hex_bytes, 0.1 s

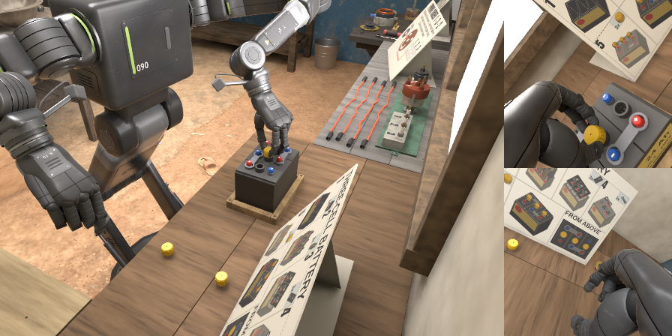R -259 435 423, 0 100 0, 81 0 -58, 20, tips 15 22 124, 15 72 126, 6 44 74, -10 41 66, -21 39 59. L 52 519 764, 1 100 1, -66 0 75, 17, tips 16 -29 124, 24 -62 125, 6 -62 125, -10 -41 57, -21 -40 52. Base. Camera 671, 1 61 80, 100 -2 0

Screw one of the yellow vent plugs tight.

800800800800800800CA48008008008008008008008008008008008008008008008008008008007F8A0FF8D800800800800800800800800800800800800800800800800800800
